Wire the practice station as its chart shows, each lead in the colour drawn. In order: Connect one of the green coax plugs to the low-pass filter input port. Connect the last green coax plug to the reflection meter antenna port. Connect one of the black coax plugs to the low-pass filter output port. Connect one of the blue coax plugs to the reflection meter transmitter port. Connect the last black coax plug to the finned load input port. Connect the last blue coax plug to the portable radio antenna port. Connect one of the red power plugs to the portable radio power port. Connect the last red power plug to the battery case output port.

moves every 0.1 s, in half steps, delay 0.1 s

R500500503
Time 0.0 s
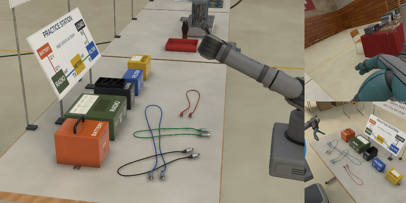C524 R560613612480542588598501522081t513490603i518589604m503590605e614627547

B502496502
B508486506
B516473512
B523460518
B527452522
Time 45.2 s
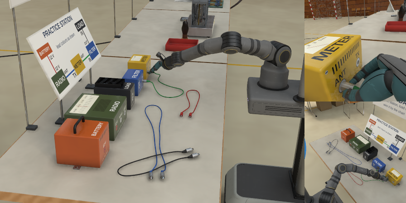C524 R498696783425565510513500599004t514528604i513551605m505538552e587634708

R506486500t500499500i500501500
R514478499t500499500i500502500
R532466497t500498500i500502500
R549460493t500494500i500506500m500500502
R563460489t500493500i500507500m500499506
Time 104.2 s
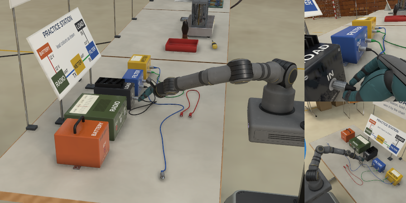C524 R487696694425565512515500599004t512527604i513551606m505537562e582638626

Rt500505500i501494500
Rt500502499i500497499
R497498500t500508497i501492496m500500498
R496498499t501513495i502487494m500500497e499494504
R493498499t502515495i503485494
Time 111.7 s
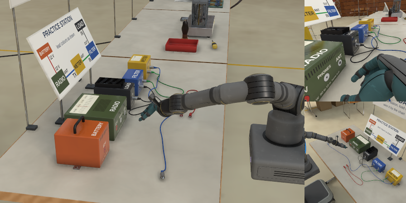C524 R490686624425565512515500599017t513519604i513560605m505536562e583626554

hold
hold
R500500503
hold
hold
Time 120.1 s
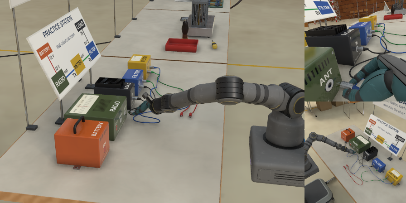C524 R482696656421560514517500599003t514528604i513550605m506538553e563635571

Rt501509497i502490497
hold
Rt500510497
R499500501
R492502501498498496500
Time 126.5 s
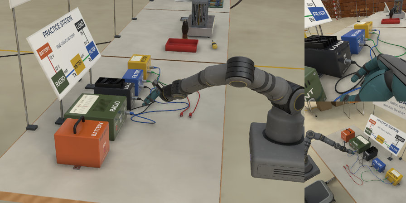C524 R493686663424564512515500599017t513519604i513560605m506536563e571621577

B500438499
B501439500
B501444500
B500453500
B500465500
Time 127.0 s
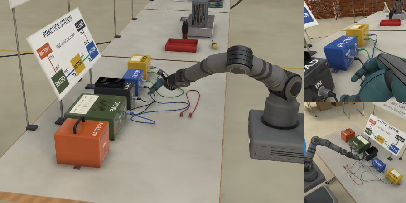C524 R499686694424564512515500599017t513519604i513560605m506536563e576621607

B500481500
hold
hold
hold
hold
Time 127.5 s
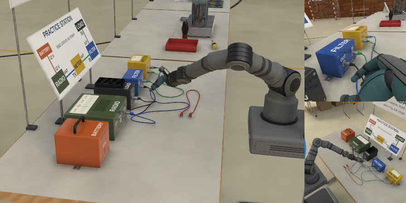C524 R500686700424564512515500599017t513519604i513560605m506536563e578621616

hold
R512502492t500502500i500498500
R525504484500496500500t500510498i501490498m500500498
R533506481500484500500t500503500i500497500m499500500
R534508482500472500500t501511498i501490498m500500498
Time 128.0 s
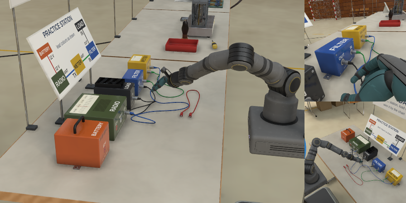C524 R502686698424564511514500599010t513523604i514555604m506536562e579620615

R536510484499462501500t499496501i499505501m500500501
R537510479499456501500
R537508479499454501500t499493501
R535508478499454501500
R536508481499454501500e502482537
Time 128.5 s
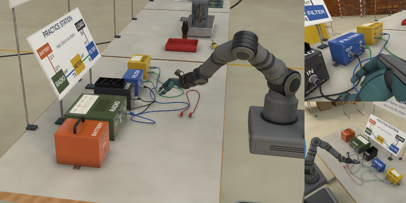C524 R510688693424563487483500599014t512521604i513558605m505536562e583612621

R535508478499454501500e491500522
R537508479499454501500e487508521
R534508479499454501500e480516517
R534510482497456500500e474524517
R534510479499454499500e473524522
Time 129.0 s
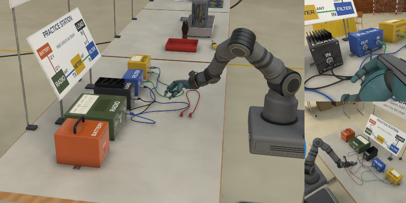C524 R519690687432562461450499586015t512520604i513559605m505536562e582611627

R534510479499454499500e476520530
R533508478499454501500e473530527
R531508480499454501500e469540523
R533510478499454501500e470540525
R531512480497456500500e475534531
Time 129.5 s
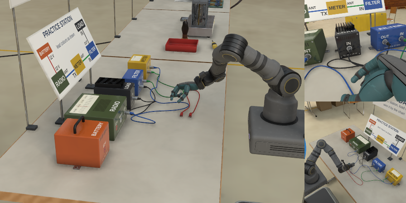C524 R527692681450562440423500564015t512520604i513559605m505536562e575617632

R533512478497456500500
R530514478497454500500
R529518480499454501500
R520526483499456501500
R509536487497460500500e474562520
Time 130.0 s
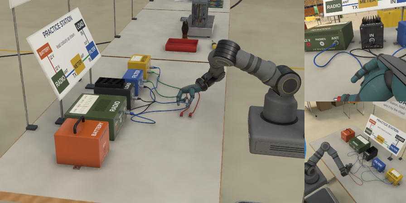C524 R535696676474561425406500533015t512520604i513559605m505536562e571625639

R492542488499472499500e476562509
R478546489e483552501
R478534491e491528498
R486520495
R494508498
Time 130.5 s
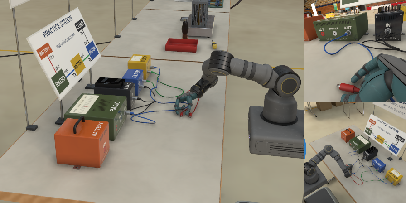C524 R533704673486561422402501517015t513520604i513559605m505536562e566636642

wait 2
R497502497t499502500i499499500
Rt499505500i499497500
R497502497
Rt499504500i500497500
Rt499504500i500496500
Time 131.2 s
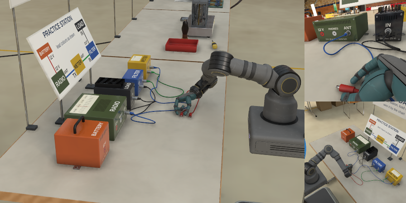C524 R532704673486561422402500518011t513523604i513556605m505536562e566636641

Rt499504500
Rt499504500i500496500
Rt499504500i500496500
Rt499504500i500496500
R501500499t499505500i500495500
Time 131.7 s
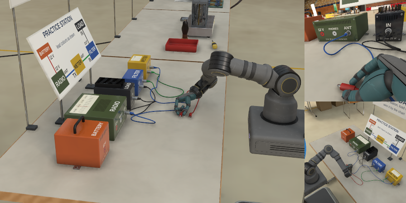C524 R532704673486561422402500518004t514527605i513552605m505536562e566636641

R500488497t499500500i500496500
R498472496500504500500t500508497i501492497m500500499
R489454488500516500500t502516494i503485494m500500497
R480448477500530500500t501514495i502489495
R468452461500540500500t501510497i501492497m500500497
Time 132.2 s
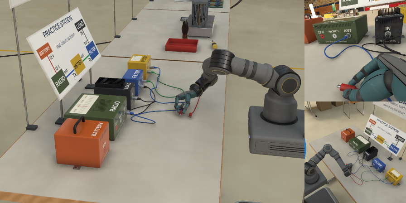C524 R531700672484561422402500521001t513529604i514549605m505536561e567633639

R459464450500544500500m500500497
R452478442500546500500
R451488441500546500500m500500497
R449494439500546500500
R449498439500546500500t502512496i502489496m500500497
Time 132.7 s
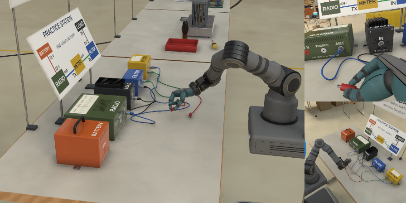C524 R521693661459561432414500552001t513530604i513549605m506537557e577620621

R448500438500548500500t502511496i502490496
R448500438501548501500t502513495i502488495m500500498
R448502438501548501500t502515494i502486494m500501498
R448502438501546501500t502517494i502484494
R445502438500546500500t502519492i503482492
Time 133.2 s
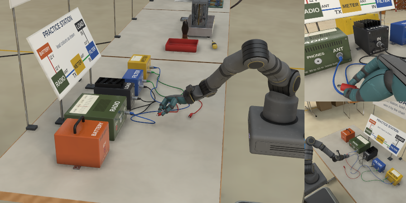C524 R509693648437561451439500579000t513530604i513549605m506537554e591615604

R445502438500546500500t503520491i504480491
R445502438500548500500
R446502437500548500500t505519492i498480490
R444502437500548500500t507519492i502480491
R442502438500546500500
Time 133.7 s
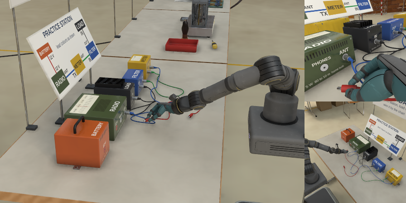C524 R496693635424561477471500596000t511531604i514549605m506538553e600626589

R440504441500546500500e481598483
R437508447500546500500e455580508
R435510462501544501500e430556534
R437510474501538501500e417540552
R451506489501524501500t502518493i503484493
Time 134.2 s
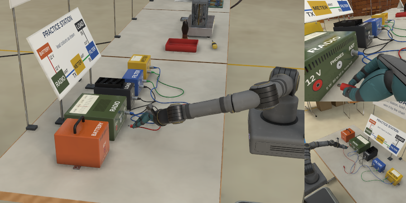C524 R482695622421561505506500600000t515531604i513549605m506538553e594646586

R467500498t501511496i502490496
R485500502t500509497i501492497
hold
hold
hold
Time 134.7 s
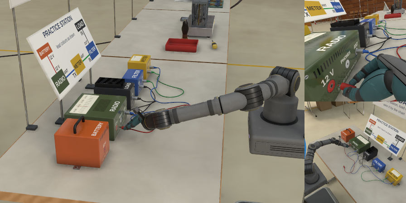C524 R475696621421560514517500599000t515531604i513550605m506538553e585650593

R493498499498496496500
R483498498497492492500
R482498500
R487498502498496496500
R493500502
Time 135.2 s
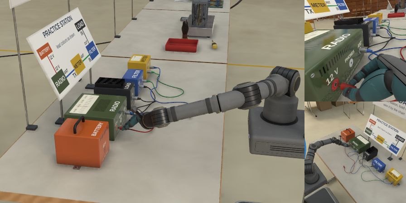C524 R473696621423563510514500599000t515531604i513550605m506538553e583649595

R493500502
R493500502
R493498502
R493498502t501511496i502488496
R490498502t502513495i503486495
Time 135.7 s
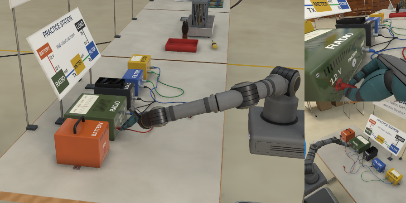C524 R472696621424564510513500599000t514531604i513550605m506538553e582650596

R489500501t502515495i503484494
R487500502t503517493i503482492e488500513
R486500501t504518493i503479491e490498515
R487500502t504519492i504478490e485500514
R489500501i504479491
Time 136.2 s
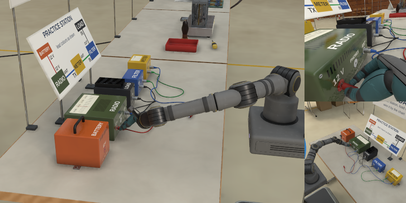C524 R470695621424564510514500599000t513532604i513550605m506538553e580650598

hold
hold
hold
R493502502t502510496i502489496
R496502502t500499500i500499500
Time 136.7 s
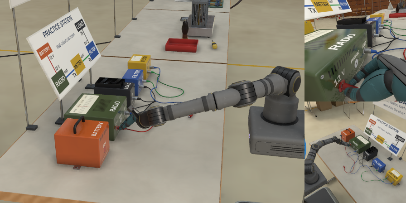C524 R470695621424564510514500599000t513532604i513550605m506538553e580650599

R499502501i500501500
R503502503t500499500i500501500
R506498502500500503500t500498500i500502500
R506492502502500507500t500497500i500502500
R509484502502502515500t500489500i500509500m500499503
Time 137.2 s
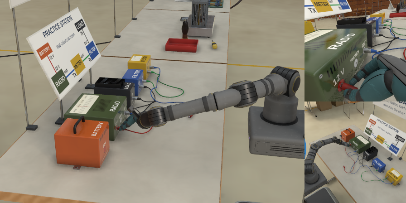C524 R471695621423563510513500599003t513529604i513552605m506538553e580649597

R513478501503504521500t500487500i500510500m500498504
R514474499503504524500m500500506e527502473
R513474498503504524500m500500505e523502477
R511480499504504520500m500500505e516498485
R508486499502504515500e512502489
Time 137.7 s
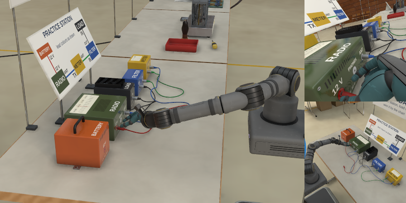C524 R473690621414550513516500599021t513516604i513562605m506537559e585650592

Re504502496
Rm500500501
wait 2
Ri500501500
Rt500497501i500504501m499500504
Rt500489502i501513502m499502518
Rt500481501i503521500m498520536
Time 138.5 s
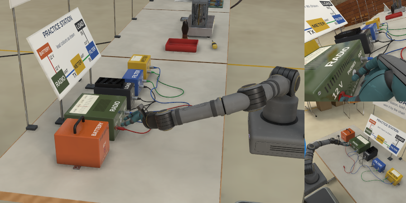C524 R474689621412545515517500599022t513515604i513564606m505536563e587650591

Rt500478499i504521498m498547538
Rt500484497i504514497m499546525
Rt500491498m500533509
Rm500517500
hold
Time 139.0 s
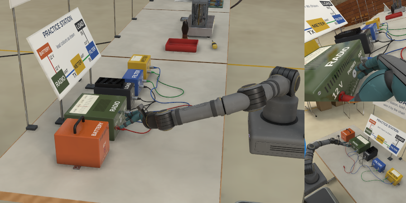C524 R474689621412545515517500599081t513491603i517588605m503581606e587650591

Rt500504501i500497501m500497499
R501500501501500501500t500509501i500491501m500489500
R501504501500500503500t500512501i500489501m500488500e497500500
R501506501500500506500t500513500i500488500m500488500e500500500
R501508501500500506500t500511500i500489500m500488500e501496501
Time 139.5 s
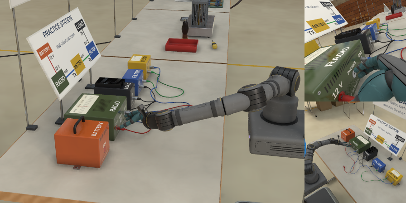C524 R474689621412544515517500599069t513498605i518581606m503579605e587650591

Rt500511500i500489500m500488500
R501502501t500513500i500488500m500488500
Rt500512500i500489500m500488500
Rt500510500i500488500m500493500
Rt500508500i500494500m500495500
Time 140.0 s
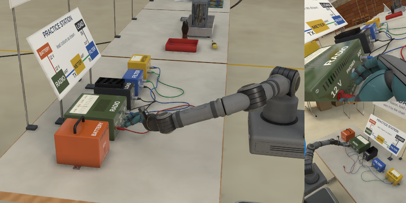C524 R474690621411542516517500599034t513515605i518564606m503561605e587650591

Rt500503500i500494500m500497500
Ri500499500m500499500
Rt501504499i500495499m500498499
R501498501499500501500t500505500i500495500m500495500
Ri500494500
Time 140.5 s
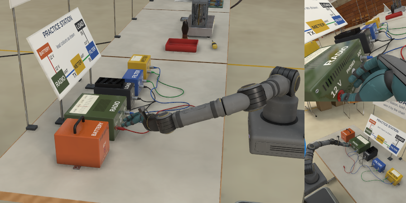C524 R474690621411542516517500599021t513522605i518555605m503556605e587650591

Rt500504500i500495500m500496500
R500500503t500505500i500494500m500495500
Rt500505500i500494500m500495500
Rt500505500i500494500m500495500
Rt500505500i500495500m500495500
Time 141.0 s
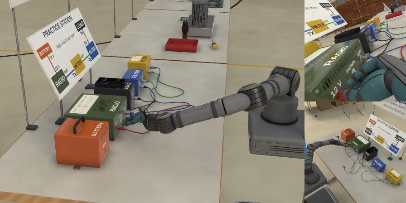C524 R474690621410542515517501599006t513529605i518547606m503548605e587650591

Rt500498500i500502500m500503500
Rt500492500i500512500m500510500
Ri500512500m500510500
hold
hold
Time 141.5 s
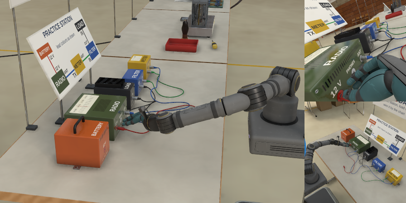C524 R474690621410542515517501599013t513527605i518552606m503553605e587650591

hold
Rt500499500
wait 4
R501498501
R504498501
hold
hold
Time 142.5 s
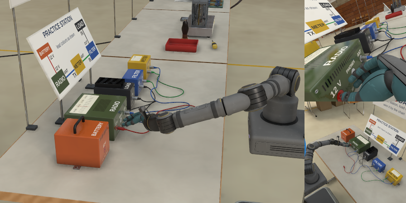C524 R474690621410542515517501599019t513524605i518556606m503555605e588650590

hold
Rt500503500i500495500m500497500
Rt500506500i500493500m500495500
Ri500493500m500495500
Rt500505500i500493500m500494500
Rt500505500i500493500m500494500
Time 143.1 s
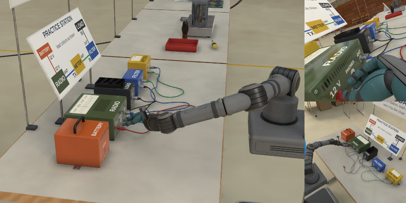C524 R475690621410542515517501599010t513528605i518550606m503551606e588649590

Rt500505500i500493499m500494500
Rt500505500m500494500
Rt500498500i500503500m500502500
Rt500492500i500514501m500510500
Rt500491500i500512500m500511500
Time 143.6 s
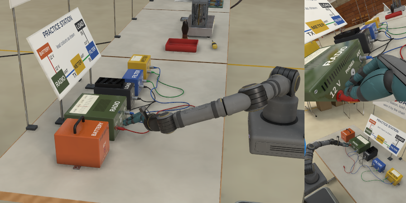C524 R475690621410542515517501599000t513533605i518543606m503544606e588649590

hold
hold
hold
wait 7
R501500501
R504500501
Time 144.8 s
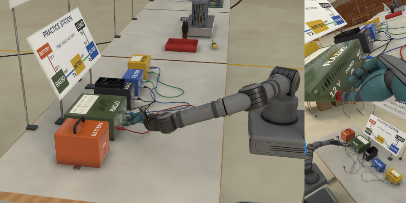C524 R475690621410542515517501599018t513524605i518555606m503555606e588649590

hold
hold
hold
Rt500505500i500496500m500496500
R501498501500498500500t500507500i500494500m500494500
Ri500494500m500494500
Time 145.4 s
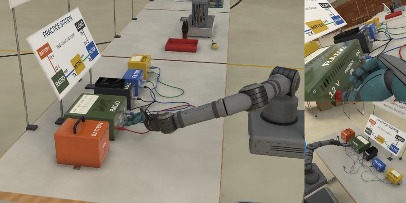C524 R475690620410542515517501599015t513526605i518554606m503553606e588649590

Rt500507499i500493499m500494499
R499500501t500506499i500493499m500494499
Rt500506500i500494500m500494500
Ri500495500m500495500
R501498501500498500500t499500500i500499500m500501500
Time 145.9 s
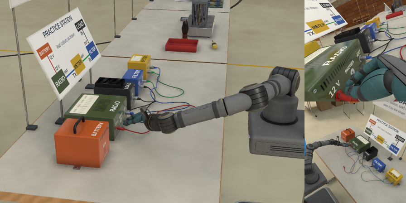C524 R475690620410542515516501599000t513535605i518545606m503544606e589649590

R506496502500488497500t500496500i500503500m500505500
R509494502501476493500t500490499i500509500m500511500
R512492505501466490500t500487500i500513500m500513500
R513492503501464490500i500511500
R514492505501464490500t500493500
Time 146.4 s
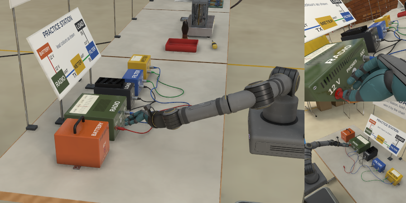C524 R477689620411545501501500600016t513525605i518553606m503554605e592646587

R513492503501464490500
R513492503499462489500
R513494503499464492500
R510498504499472501500
R504500504497480513500e513528485
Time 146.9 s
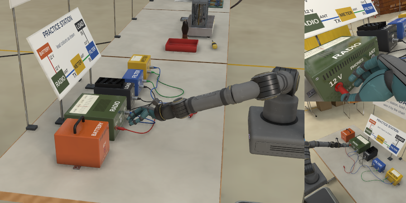C524 R480688620418552477473500596024t513521605i518558606m503558605e597637586

R500502503493484520500
R499500504490488523500
R500500503491496522500e509554487
R501500501493506523500e509544490
R501500499494512522500e509528492
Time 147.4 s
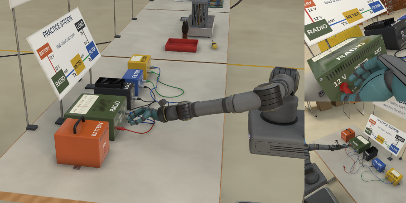C524 R480688620413537467464500593024t513521605i518558606m503558605e599646583

R500502500493514520500e501510499
R501504501493518517500e496504502
R500504503495522512500e495496503
R496506502498524506500
R494508500500524500500
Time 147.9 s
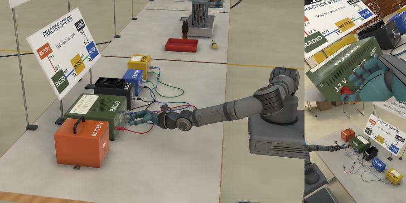C524 R480688620406524477477500597024t513521605i518558606m503558605e599649583

R494512500500530500500
R493510499500538500500
R490510499500544500500e449482540
R489512498500546497500
R493512499500538497500
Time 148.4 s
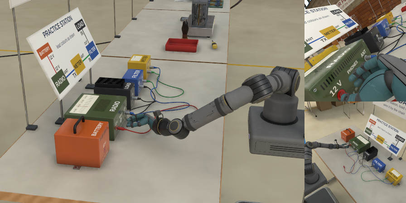C524 R478690620403523504504500600024t513521605i518558606m503558605e591641589

R496508502499524499500
hold
hold
hold
R499500501t500503500i500497500m500497500
R499502501t500505499i500496499m500499500
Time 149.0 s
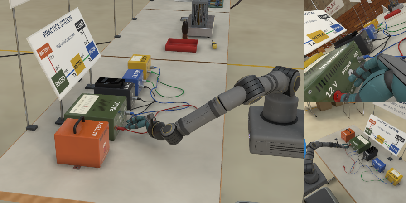C524 R477692620404524517518500598024t513521605i518558606m503558605e585644594

R496506502t500503500i500497500m500498500
R496510502i500499500m500499500
R496514502
R496516502m500499500
R494516500500498500500
